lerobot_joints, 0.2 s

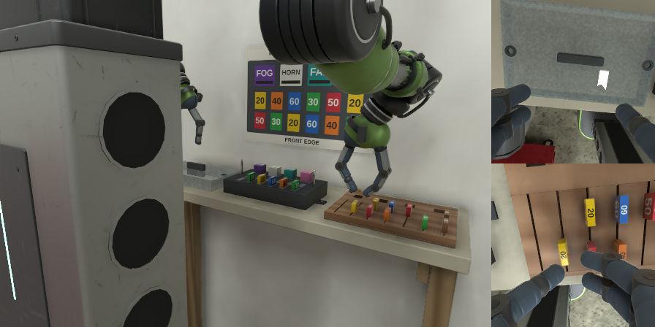R joints 10 -10 98 40 -94 82, 389 -202 926, 0 0 -100, -2 -100 0, 15, tips 0 -17 145, 12 16 147, -12 15 147. L joints 27 -4 103 38 -112 72, 405 312 986, 4 1 -100, -1 -100 -1, 80, tips 0 49 145, 12 -48 147, -12 -48 147. Torso joints 834. Base. Camera -296 -344 1118, 83 52 -22, 54 -84 1
{"right_j1.pos": 9.8, "right_j2.pos": -10.3, "right_j3.pos": 98.1, "right_j4.pos": 39.7, "right_j5.pos": -93.8, "right_j6.pos": 81.7, "right_grip.pos": 12, "right_thumb_x.pos": 0.0, "right_thumb_y.pos": -16.8, "right_thumb_z.pos": 145.2, "right_index_x.pos": 11.5, "right_index_y.pos": 15.6, "right_index_z.pos": 146.7, "right_middle_x.pos": -11.5, "right_middle_y.pos": 15.1, "right_middle_z.pos": 146.7, "left_j1.pos": 26.7, "left_j2.pos": -4.4, "left_j3.pos": 102.6, "left_j4.pos": 38.4, "left_j5.pos": -111.8, "left_j6.pos": 72.0, "left_grip.pos": 64, "left_thumb_x.pos": 0.0, "left_thumb_y.pos": 49.5, "left_thumb_z.pos": 145.5, "left_index_x.pos": 11.5, "left_index_y.pos": -47.9, "left_index_z.pos": 146.9, "left_middle_x.pos": -11.5, "left_middle_y.pos": -47.9, "left_middle_z.pos": 146.9, "t1.pos": 834.1, "forward.pos": 0.0, "left.pos": 0.0, "turn_left.pos": 0.0}

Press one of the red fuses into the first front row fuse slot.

{"right_j1.pos": 13.7, "right_j2.pos": -9.2, "right_j3.pos": 92.8, "right_j4.pos": 38.8, "right_j5.pos": -92.9, "right_j6.pos": 76.0, "right_grip.pos": 12, "right_thumb_x.pos": 0.0, "right_thumb_y.pos": -16.9, "right_thumb_z.pos": 145.1, "right_index_x.pos": 11.5, "right_index_y.pos": 15.4, "right_index_z.pos": 146.8, "right_middle_x.pos": -11.5, "right_middle_y.pos": 14.8, "right_middle_z.pos": 146.7, "left_j1.pos": 26.7, "left_j2.pos": -4.4, "left_j3.pos": 102.6, "left_j4.pos": 38.4, "left_j5.pos": -111.8, "left_j6.pos": 72.0, "left_grip.pos": 64, "left_thumb_x.pos": 0.0, "left_thumb_y.pos": 49.2, "left_thumb_z.pos": 146.1, "left_index_x.pos": 11.5, "left_index_y.pos": -48.3, "left_index_z.pos": 147.0, "left_middle_x.pos": -11.5, "left_middle_y.pos": -48.3, "left_middle_z.pos": 147.0, "t1.pos": 834.1, "forward.pos": 0.0, "left.pos": -0.1, "turn_left.pos": 0.0}
